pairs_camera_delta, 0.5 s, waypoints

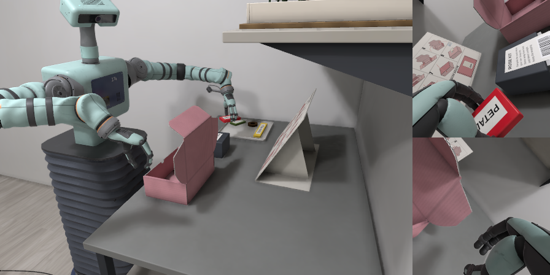R -181 73 815, 20 92 34, 95 -9 -31, 26, tips 13 20 104, 18 59 106, 4 58 106. L 113 -96 1407, 4 92 39, -37 -35 86, 50, tips 12 -6 104, 18 -69 105, 3 -69 105. Base. Camera 578, -3 -92 -39

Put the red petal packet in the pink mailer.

R: position x=+0 y=+0 z=+0 rotation rx=+0.1 ry=+0.0 rz=+0.0 grip=+1 thumb thumb_x=+0 thumb_y=-1 thumb_z=+1 | L: position x=-74 y=+36 z=-89 rotation rx=-0.9 ry=-13.6 rz=-5.6 grip=-15 thumb thumb_x=+1 thumb_y=-16 thumb_z=-1 index index_x=+0 index_y=+11 index_z=-1 middle middle_x=+0 middle_y=+6 middle_z=-1 | base forward=+0 left=+0 turn_left=+0.0
